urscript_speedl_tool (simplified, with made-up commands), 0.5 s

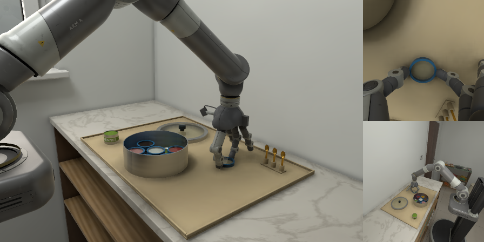R 151 411 863, 0 100 0, 63 0 78, 55, tips 0 -42 176, 30 114 166, 0 37 178, -30 113 166. Base. Camera 1300, 0 32 95, 100 -1 0

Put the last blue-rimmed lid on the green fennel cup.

speedl(in_tool([0.055, -0.015, -0.120, 0.00, 0.00, 0.13]), a=5)
rq_move(188)
set_thumb([0.000, 0.002, -0.001])
set_index([0.000, -0.011, 0.007])
set_middle([0.000, 0.000, 0.000])
set_ring([0.000, -0.014, 0.008])
set_base([0.000, 0.000, 0.000])
